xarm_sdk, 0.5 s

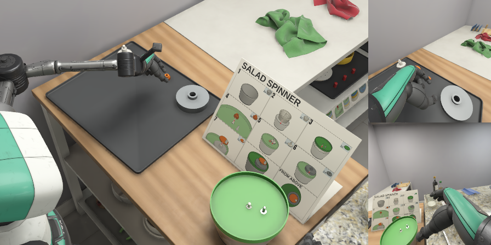R 481 -305 1242, 38 69 -62, 92 -20 34, 96, tips 15 -12 123, 21 106 124, 4 106 125, -13 107 122, -28 104 102. L 587 467 1001, 55 -17 -82, -28 -96 1, 20, tips 15 -23 124, 15 -71 126, 6 -44 74, -10 -40 66, -21 -39 60. Base. Camera 149 -546 2035, 30 58 -76, 90 -44 1
right.set_servo_cartesian([480.9, -305.2, 1242.4, 150.9, -45.1, 99.5])
right.set_gripper_position(850)
right.move_thumb(15.0, -12.0, 123.1)
right.move_index(21.1, 105.6, 124.2)
right.move_middle(3.9, 106.3, 125.3)
right.move_ring(-12.5, 106.7, 121.6)
right.move_little(-28.1, 104.4, 102.2)
left.set_servo_cartesian([587.1, 467.2, 1001.1, 179.0, -35.2, -15.9])
left.set_gripper_position(173)
left.move_thumb(15.1, -22.6, 124.4)
left.move_index(15.1, -70.6, 125.6)
left.move_middle(6.0, -43.8, 74.0)
left.move_ring(-9.6, -40.1, 66.3)
left.move_little(-21.3, -39.2, 59.8)
base.move(0.0, 0.0, 0.0)

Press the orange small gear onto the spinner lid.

right.set_servo_cartesian([480.9, -305.2, 1242.3, 150.9, -45.1, 99.5])
left.set_servo_cartesian([586.9, 552.6, 957.9, 182.6, -40.1, -8.2])
left.set_gripper_position(172)
left.move_thumb(15.4, -22.7, 124.2)
left.move_index(15.3, -70.7, 125.7)
left.move_middle(5.9, -44.0, 74.3)
left.move_ring(-9.7, -40.1, 65.5)
left.move_little(-21.1, -39.3, 59.8)
